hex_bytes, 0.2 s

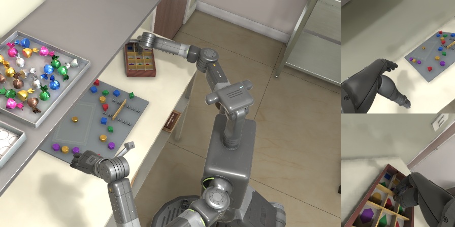R 30 1449 1577, -3 100 8, -10 -8 99, 0, tips 15 39 124, 23 52 125, 6 53 124, -10 42 56, -22 42 51. L -110 1229 716, -1 98 18, 83 11 -54, 96, tips 15 12 123, 21 -106 124, 4 -106 125, -13 -107 122, -28 -104 102. Base. Camera 1495, 11 77 62, 99 -13 0

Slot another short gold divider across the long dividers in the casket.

7FF7F9837800800800FFF800800800800800800800800800800800800800800800800800800800800800000800800800800800800800800800800800800800800800800800800
